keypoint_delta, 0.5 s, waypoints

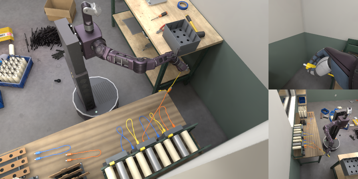R 491 1202 887, 49 77 42, 65 1 -76, 10, tips 12 28 105, 20 50 105, 5 50 105, -9 36 47, -18 35 43. Base. Camera 2232, 7 87 49, 100 -8 0

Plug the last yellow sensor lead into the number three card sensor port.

R512502506506500493494500507t504521493i498489496m500491495r500500500l501499501 B500500500
